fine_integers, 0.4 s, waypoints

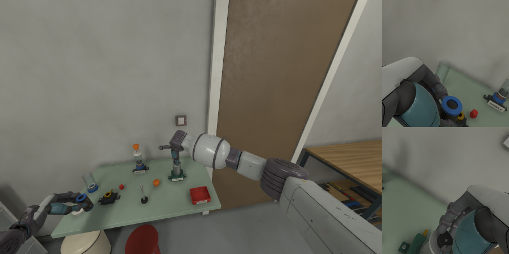R 822 132 148, -1 1 -100, 98 19 -1, 16, tips 14 37 151, 34 72 153, 8 76 154. L 514 524 154, 63 -44 -63, -58 -81 -1, 28, tips 21 -32 153, 29 -82 154, 6 -78 154. Camera 151 5 708, 91 4 -42, 4 -100 0
82230,13161,14754,-19889,-24125,40,1626,1379,3749,15142,3431,7210,15324,802,7620,15419,51424,52420,15393,25043,-8104,11910,2795,2105,-3159,15330,2936,-8183,15419,609,-7804,15428

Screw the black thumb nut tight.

82430,12643,14869,-26456,-16944,78,53,3058,6326,14357,3179,6265,14979,748,6093,14737,51486,52293,15409,25048,-8102,11910,1297,2186,-4583,15023,2961,-7195,15148,584,-7345,15289
